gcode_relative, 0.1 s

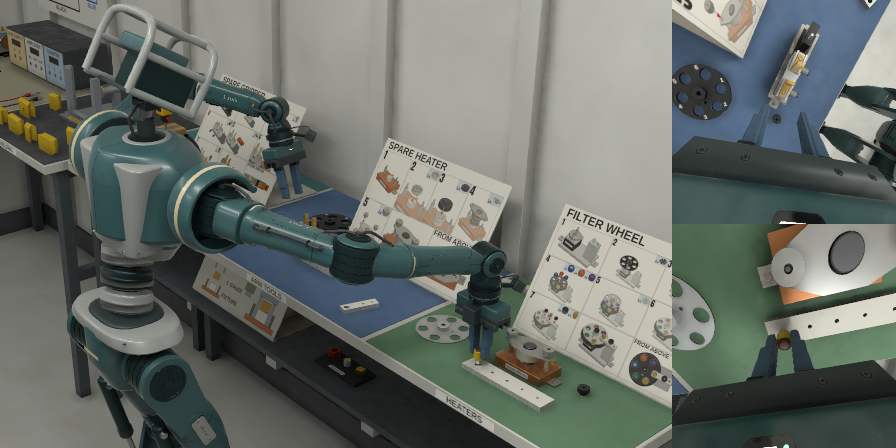R 439 -598 46, -1 -1 -100, 1 -100 1, 20. L 478 89 164, 1 -31 -95, -97 -24 7, 40. Base. Camera -1005 -1844 1193, 59 69 -42, 77 -64 1

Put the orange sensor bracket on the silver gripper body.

T1 G91 G1 X-0.2 Y-0.3 Z7.2 A0.0 B0.0 C0.0 S0.4
T2 G91 G1 X-2.2 Y14.0 Z0.9 A0.8 B1.9 C6.5 S39.9
